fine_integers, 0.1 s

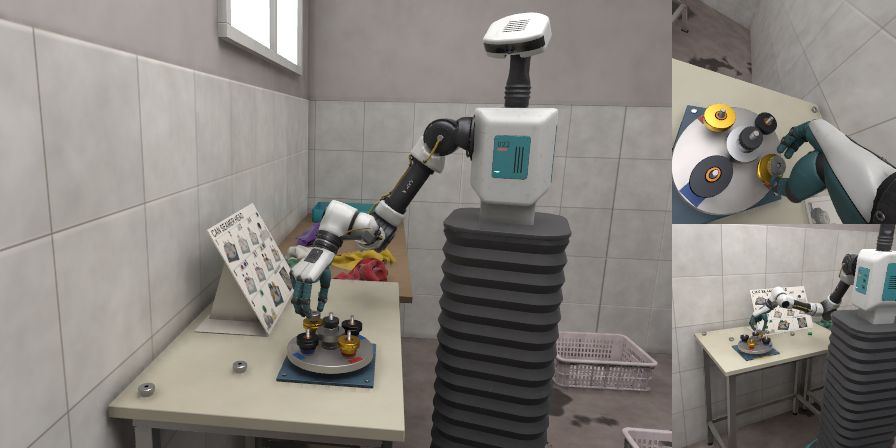R 435 -388 957, -1 0 -100, 95 -31 -1, 32, tips 14 23 125, 24 70 125, 6 70 125, -10 43 56, -22 42 51. Base. Camera 1445 43 1379, -92 -35 -20, -36 93 2
43465,-38771,95707,-25424,-18431,121,3241,1432,2278,12454,2351,7035,12485,615,7004,12521,-994,4297,5564,-2197,4163,5090,0,0,0

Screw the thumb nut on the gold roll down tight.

43360,-38686,95746,-20600,-23648,-11,3379,1450,2169,12458,2348,7002,12489,615,7141,12519,-994,4097,5964,-2197,4063,5491,-16,4,-5
